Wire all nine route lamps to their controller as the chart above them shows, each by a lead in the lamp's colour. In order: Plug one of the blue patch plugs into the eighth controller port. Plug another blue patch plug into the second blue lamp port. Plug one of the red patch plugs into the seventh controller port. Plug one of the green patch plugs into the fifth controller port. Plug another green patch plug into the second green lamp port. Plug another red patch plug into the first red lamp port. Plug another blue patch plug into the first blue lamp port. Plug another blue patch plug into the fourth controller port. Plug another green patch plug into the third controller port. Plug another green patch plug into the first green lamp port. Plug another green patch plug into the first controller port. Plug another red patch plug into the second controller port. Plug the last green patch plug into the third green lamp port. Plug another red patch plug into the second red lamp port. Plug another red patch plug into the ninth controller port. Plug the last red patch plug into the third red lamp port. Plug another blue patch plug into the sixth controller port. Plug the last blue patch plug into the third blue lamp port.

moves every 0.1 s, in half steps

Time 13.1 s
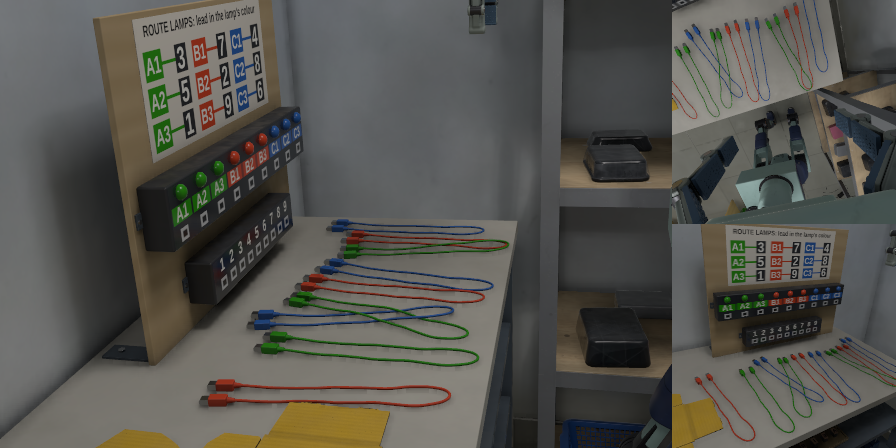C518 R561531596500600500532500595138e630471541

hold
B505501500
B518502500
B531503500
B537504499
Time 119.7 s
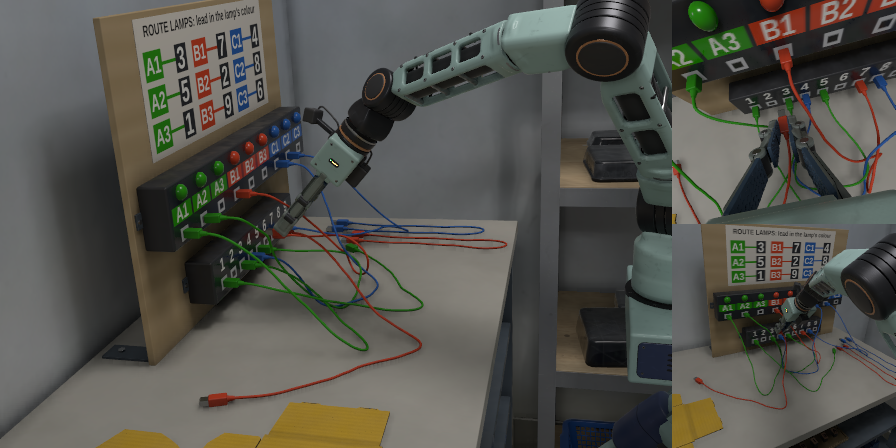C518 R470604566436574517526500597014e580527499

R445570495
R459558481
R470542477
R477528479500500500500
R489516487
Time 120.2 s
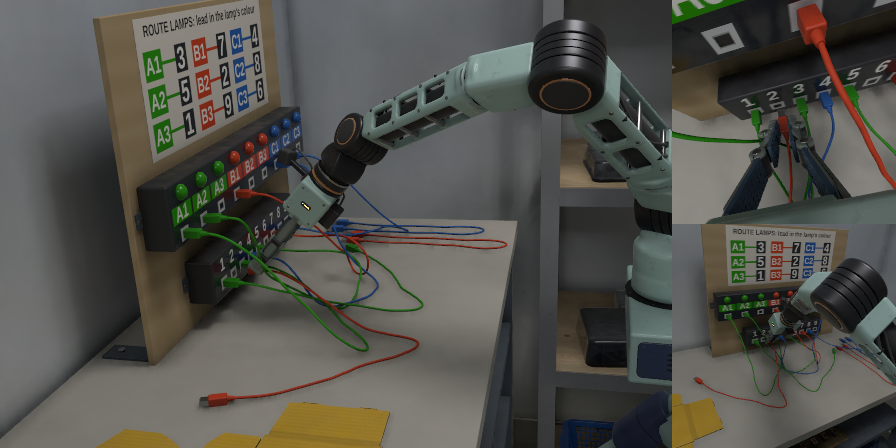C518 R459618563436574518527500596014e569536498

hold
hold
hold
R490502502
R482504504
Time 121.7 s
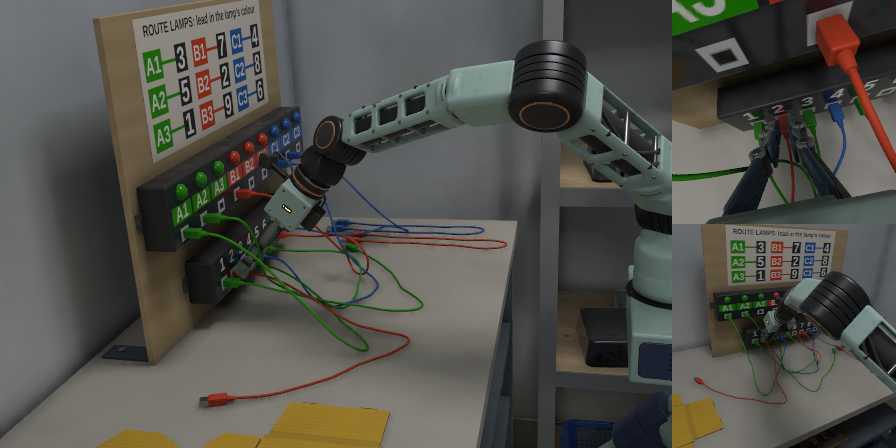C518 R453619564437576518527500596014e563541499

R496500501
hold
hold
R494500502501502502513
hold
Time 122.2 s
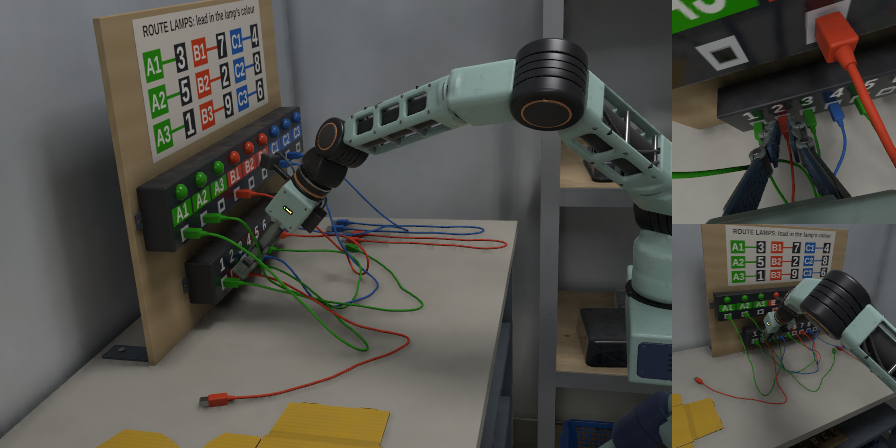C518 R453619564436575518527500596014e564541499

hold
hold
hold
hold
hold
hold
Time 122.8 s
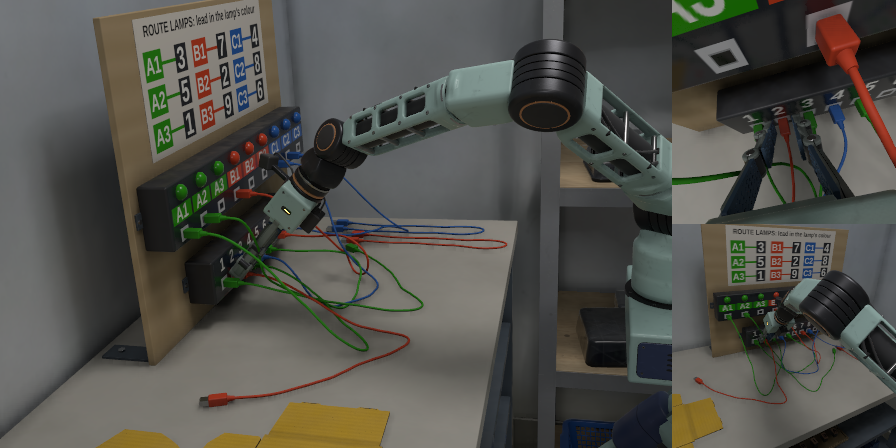C518 R452619564436574519528500596027e563541499

hold
hold
R508490497
R517472494
R523450494499502498500
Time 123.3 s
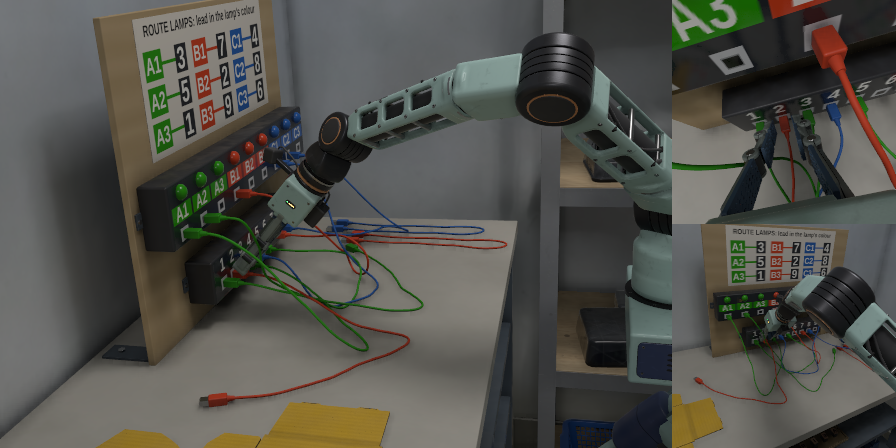C518 R455615563436574519528500596027e566539498

R523430494499506498500
R521416494499508498500
R519402493499510498500
R520398497501512497500
R526398501500514496500
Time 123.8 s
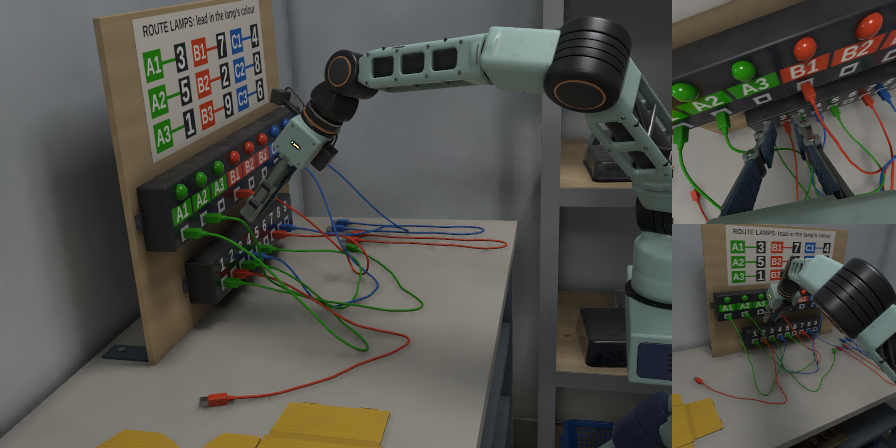C518 R460592562438575524535499594027e574535493

R538412518499514496500
R554436542499516496500
R565470561497516499500e516486503
R569506571499514498500e513488506
R569526577499514498500e510486511
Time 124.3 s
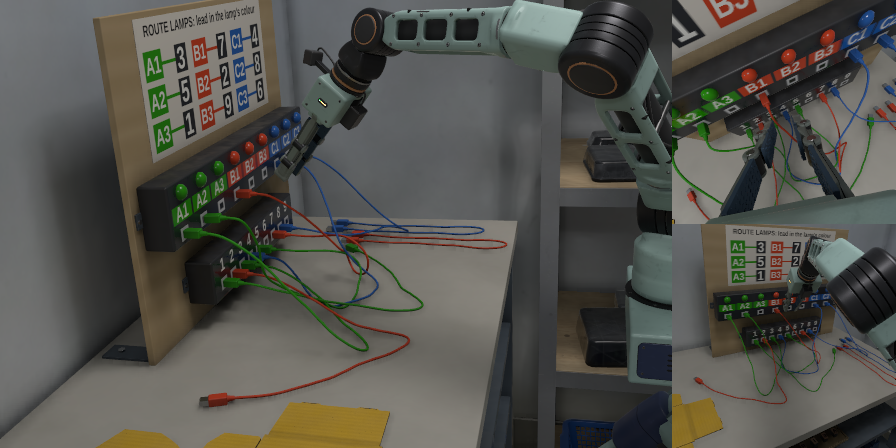C518 R477580576445577531549500587027e579531494

R569532577499514496500
R569534577499512496500
R567534578499512498500
R567534578499512498500
R568534575499512496500e495490527
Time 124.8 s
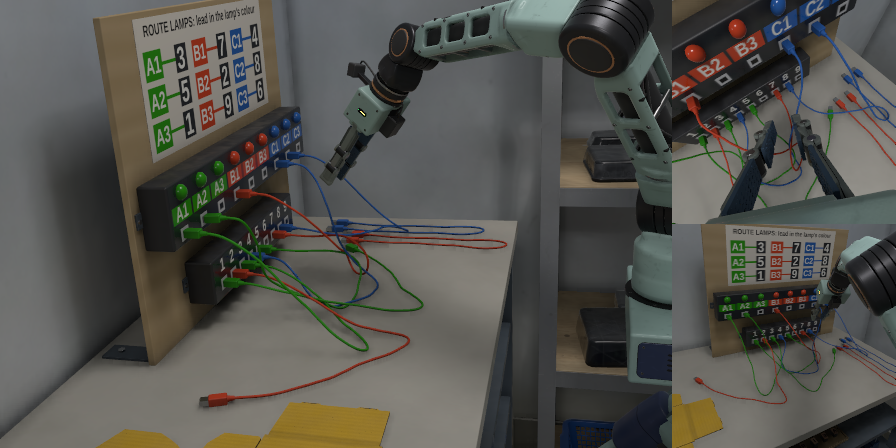C518 R496589598450579536558500581027e582525501

R568536575499514496500e491492529
R566538576499514498500e491490533
R556550571499514498500
R538570558499512496500
R518588542499512496500
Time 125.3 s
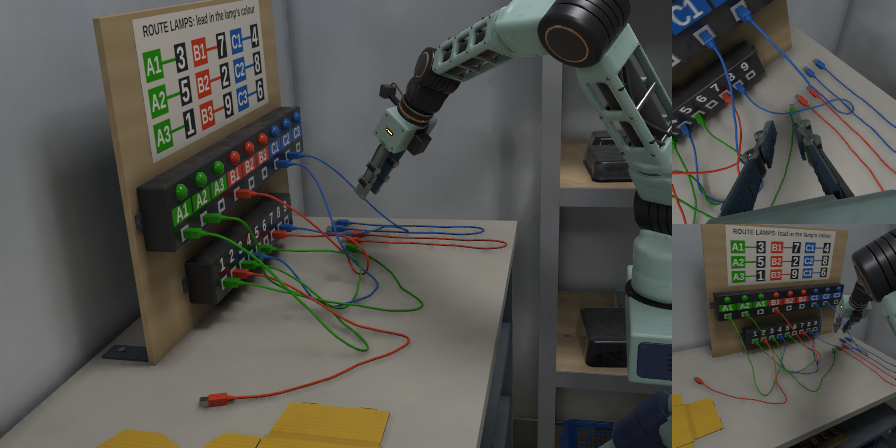C518 R509602615455580540567500574027e578523511

R501594525499512498500
R489582517499510498500
R486560514
R488536509502502499500
R494514502
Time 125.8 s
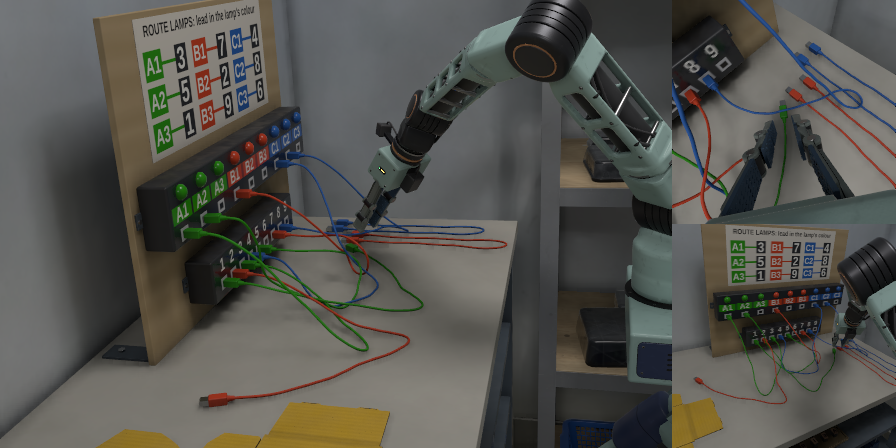C518 R507621621459581543572499569027e569528518

R500502500500500500500
hold
hold
R492516501500508500500
R485532506500516500500
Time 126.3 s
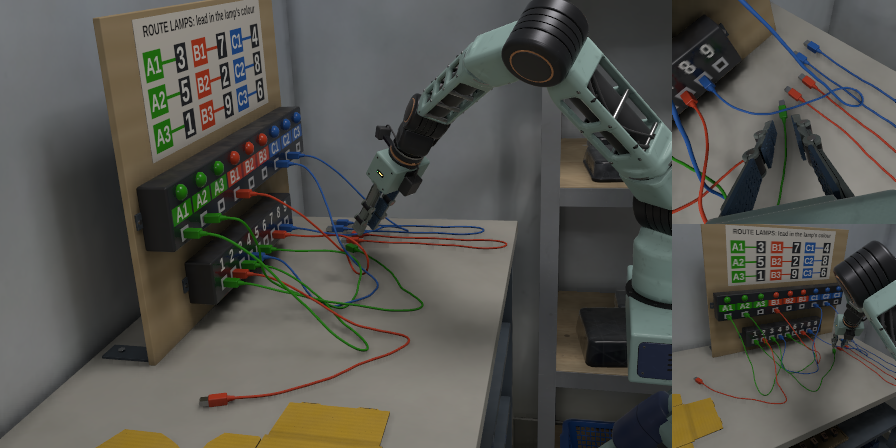C518 R507622621460581544574500568027e567530517

R482540509500516500500
R483538513500514500500
R485536516
R483534517
R486522520501500502500
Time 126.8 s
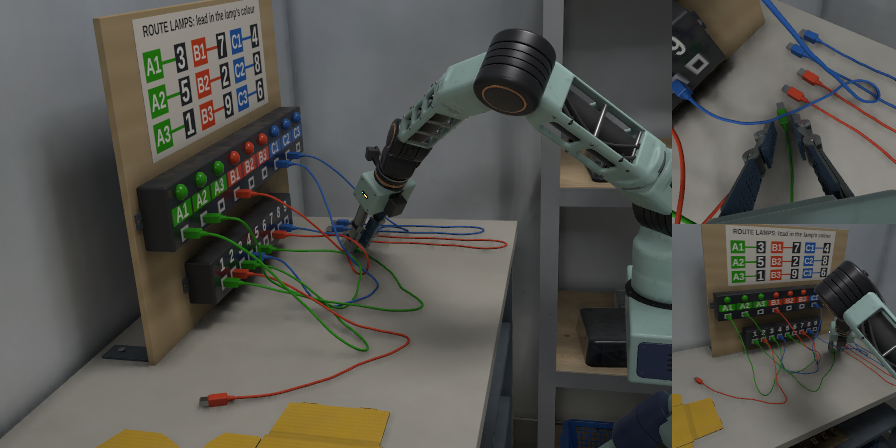C518 R502633624465581547580499560027e557539518

R487508517
R493502509
hold
hold
R500498500
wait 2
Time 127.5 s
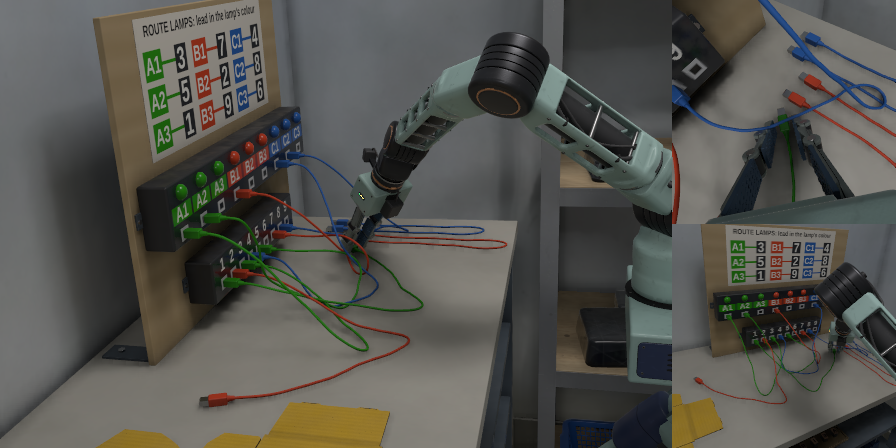C518 R501634627465581547580500560027e556540520

R500500500500500500473
hold
hold
hold
hold
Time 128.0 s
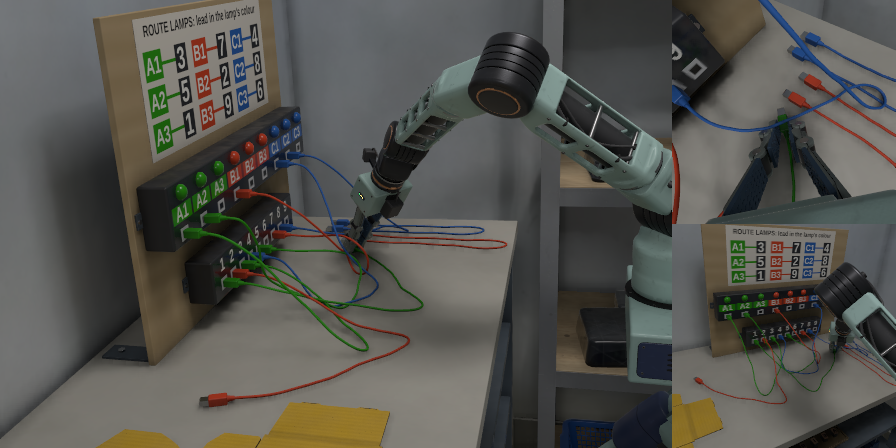C518 R501634627465581547580500560014e556540520

hold
R505496492
R519490476
R527482463
R529472457
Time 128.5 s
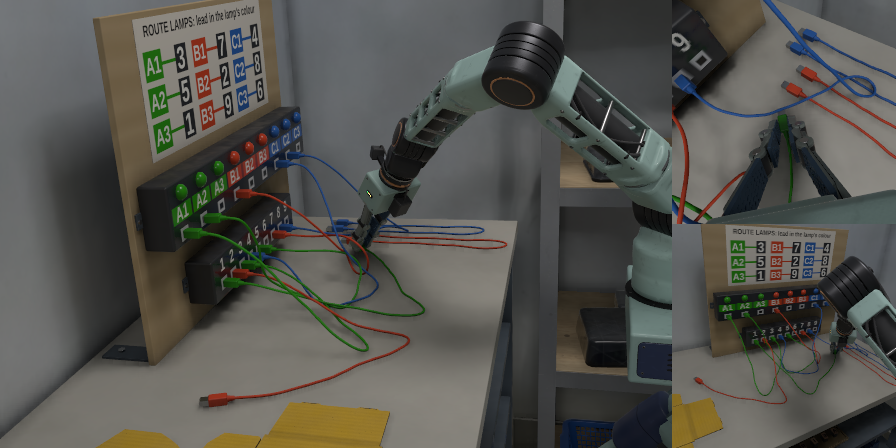C518 R505631621464580547580500560014e560537517

R527454463499496498500e541472460
R524430468499488498500e550466469
R521414469499484498500
R517404466500484500500
R508406457500484500500
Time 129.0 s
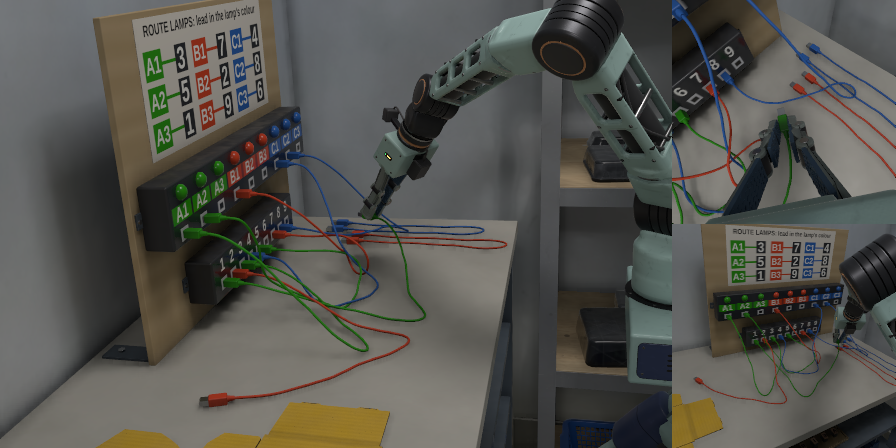C518 R511610611459580543572500569014e575526508

R494414443499482498500
R478432429499482498500e541494455
R463450418500480500500e530502455
R452464411500480500500e525506457
R447474409500482500500e520510463
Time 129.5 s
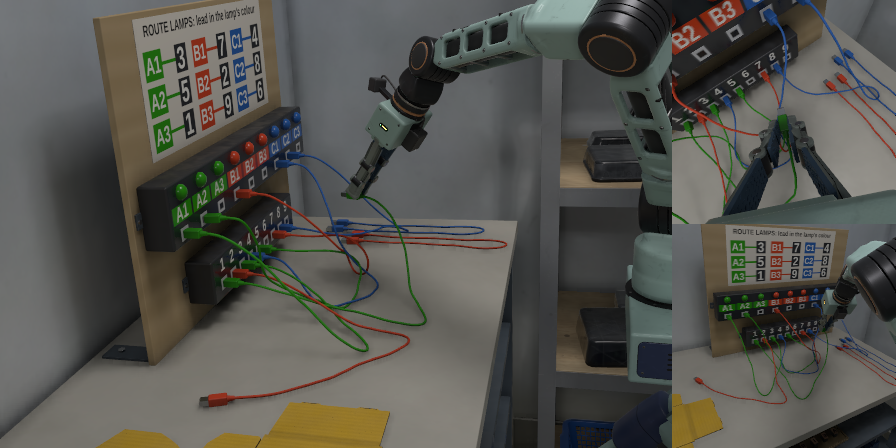C518 R504595592453581536560500580014e586525496

R447478409500482500500e517512466
R447478409500482500500e514512469
R447480409500482500500e512510474
R448482410498482501500e511510479
R442480413498482501500
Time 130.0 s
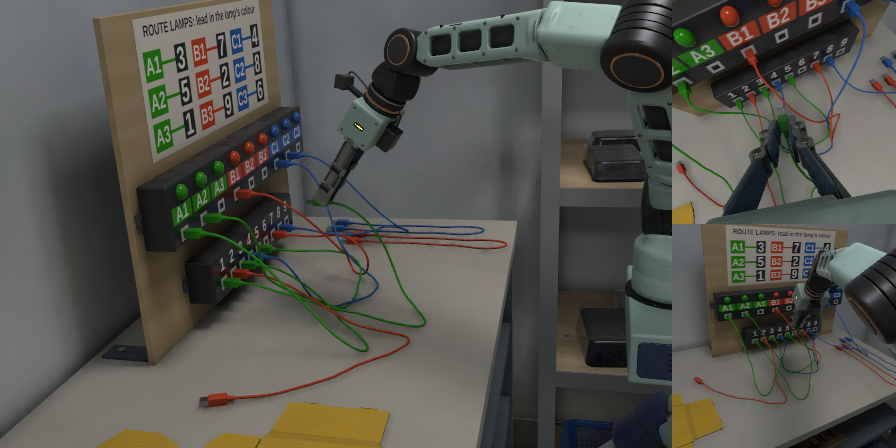C518 R488589564448581527545499590014e590528487

R436480419500480500500
R424486445500480500500
R410490480499482503500
R408496506499484503500
R423498517499488503500e439514542
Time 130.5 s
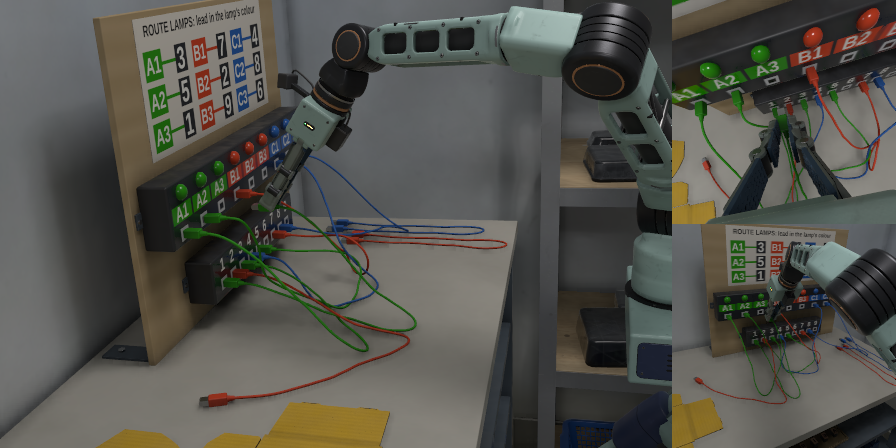C518 R466586556445581518530499595014e580531493

R442498517499492503500
R456498514
R472500510
hold
hold
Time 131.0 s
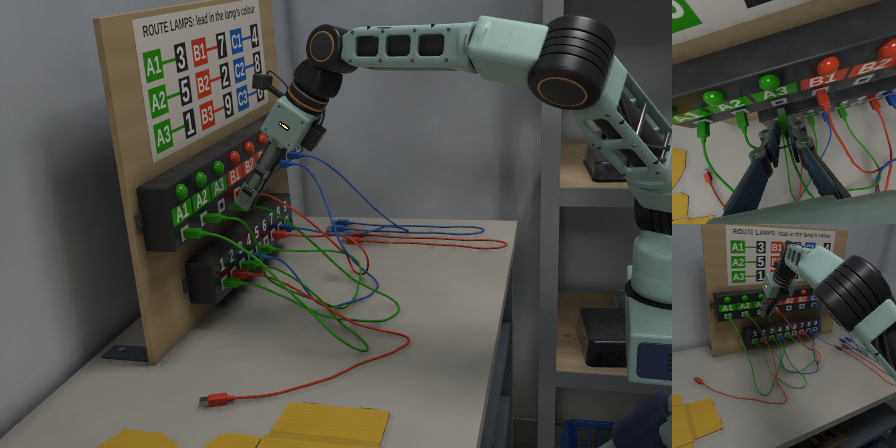C518 R458586558444581516527500596014e571534498

hold
hold
R491500503499498498500
R481500507
R478502510
